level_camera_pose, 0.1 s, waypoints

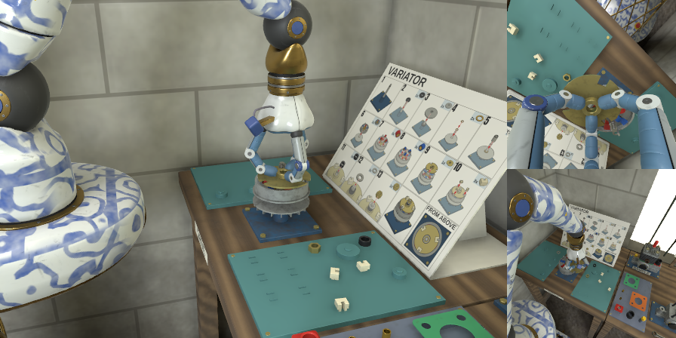R 53 333 738, 0 100 0, -41 0 91, 21, tips 0 -19 132, 17 9 132, -16 9 132. Base. Camera 1265, 0 40 92, 100 0 0
R513583435500600500459500591021t500500500i500500500m500500500 B500500500

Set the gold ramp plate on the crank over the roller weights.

R513578445500600500467500594007t500510493i483491488m516491488
